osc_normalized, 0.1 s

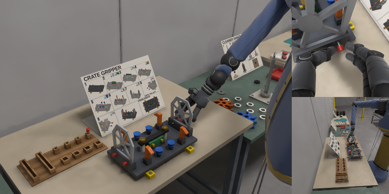R 504 -430 62, 52 36 -78, 56 -83 -1, 24, tips 0 -23 177, 15 22 178, -15 25 178. Base. Camera 273 826 919, 27 -82 -50, -95 -32 1

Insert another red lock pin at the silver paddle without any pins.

[-0.022, -0.041, 0.001, 0.000, 0.000, 0.000, 0.70, 0.000, 0.000, 0.000, 0.000, -0.007, 0.001, 0.000, 0.000, 0.000, 0.000, 0.000, 0.000]
